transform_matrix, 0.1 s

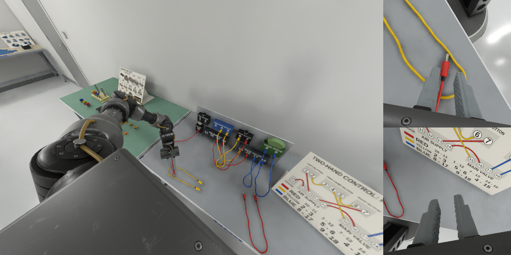R 517 -380 342, 22 11 -97, 48 -88 1, 20. L 336 389 62, -31 -40 -86, -79 61 0, 20. Base. Head 39 46. Camera 113 51 810, 54 44 -72, 63 -78 0
right matrix: 0.849 0.478 0.224 0.517 0.465 -0.878 0.113 -0.380 0.251 0.008 -0.968 0.342; gripper: 0.020
left matrix: -0.524 -0.795 -0.306 0.336 -0.687 0.607 -0.399 0.389 0.503 0.001 -0.864 0.062; gripper: 0.020
base: 0.000 0.000 0.000
head: 0.682 0.800

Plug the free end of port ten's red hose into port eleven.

left matrix: -0.524 -0.795 -0.305 0.335 -0.688 0.606 -0.399 0.387 0.503 0.001 -0.864 0.058
head: 0.680 0.800
